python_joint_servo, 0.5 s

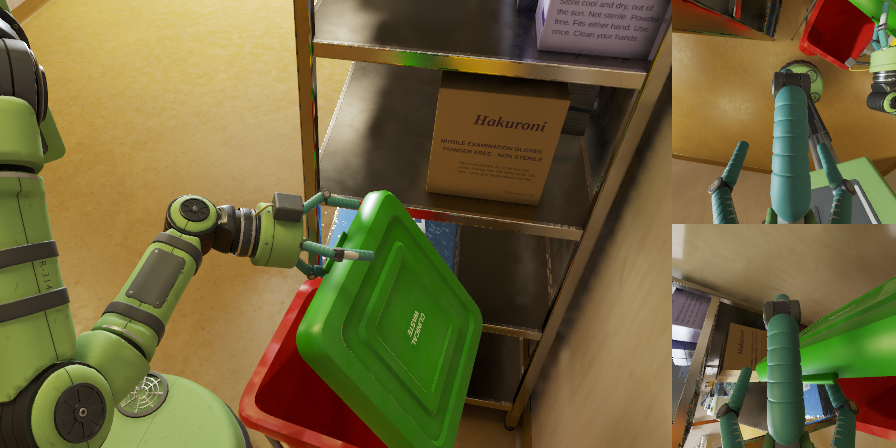R joints -23 46 -22 134 137 68 -68, 421 -329 1041, 87 -38 -31, -49 -73 -48, 102. L joints 113 13 -83 90 113 -101 81, 414 -10 1306, 0 0 -100, 0 -100 0, 102. Torso joints 889. Camera 85 -790 1638, 39 60 -70, 84 -55 -1
right.servo_j([-0.398, 0.803, -0.387, 2.334, 2.396, 1.193, -1.179])
right.gripper.move(0.102)
left.servo_j([1.978, 0.228, -1.453, 1.574, 1.976, -1.766, 1.413])
left.gripper.move(0.102)
torso.move(0.889)

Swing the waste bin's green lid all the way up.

right.servo_j([-0.344, 1.023, -0.135, 2.176, 2.551, 0.992, -1.045])
left.servo_j([1.979, 0.227, -1.453, 1.574, 1.976, -1.767, 1.412])
